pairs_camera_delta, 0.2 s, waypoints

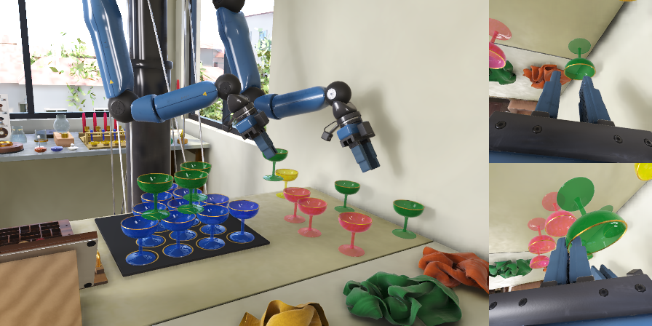R 76 -30 1112, 55 83 11, 41 -38 83, 7. L 347 7 1066, 35 92 -19, 79 -18 59, 28. Base. Camera 1070, 4 -97 -24

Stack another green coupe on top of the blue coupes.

R: position x=-30 y=-34 z=-27 rotation rx=+0.2 ry=+2.0 rz=+0.1 grip=-7 | L: position x=+14 y=+13 z=-15 rotation rx=+0.4 ry=+3.3 rz=-0.7 | base forward=+0 left=+0 turn_left=+0.0
